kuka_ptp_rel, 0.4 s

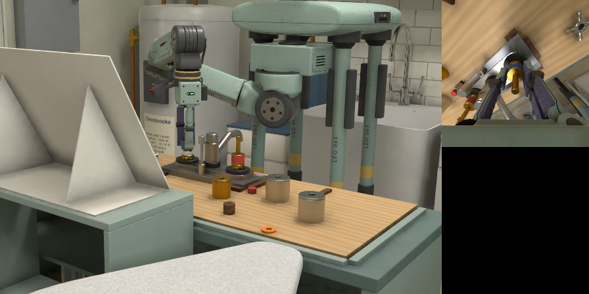R joints 74 106 -65 123 -63 101 96, 577 -47 95, 0 0 -100, -65 -76 -1, 29. Torso joints 573. Camera 1732 893 412, -79 -57 -22, -59 81 2

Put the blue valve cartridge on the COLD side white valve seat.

PTP_REL {A1 0.13, A2 -0.59, A3 -1.08, A4 0.84, A5 -1.00, A6 -0.81, A7 0.13}
GRIP(20.3)
